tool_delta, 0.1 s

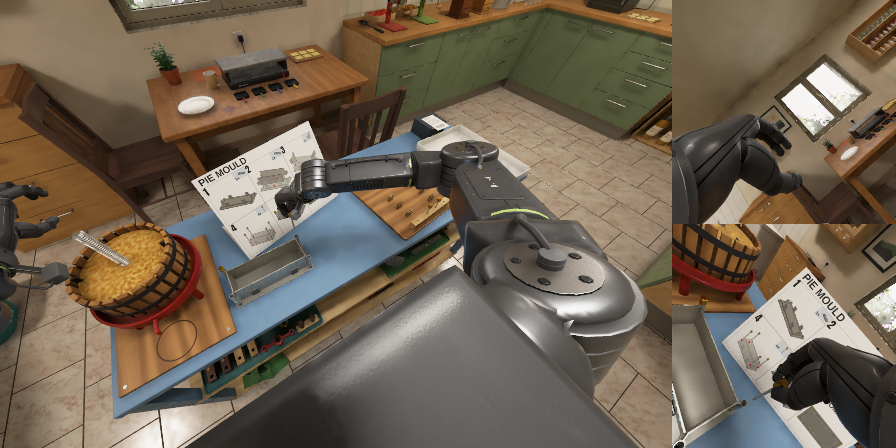R -131 524 404, 0 100 0, -85 0 53, 5, tips 12 30 104, 20 47 105, 4 49 106, -8 36 47, -18 35 43. L -501 307 250, -29 62 73, 22 79 -57, 32, tips 13 -17 105, 20 -62 106, 5 -61 105, -8 -34 55, -18 -33 50. Base. Head -31 55. Camera 710, 0 82 58, 100 0 0

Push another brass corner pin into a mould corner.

R501497519497500500495t500514495i499492497m500491496r500500500l500500500 L500500500500500500499t500500500i499500500m500500500r500500500l501500499 B500500500 E501500
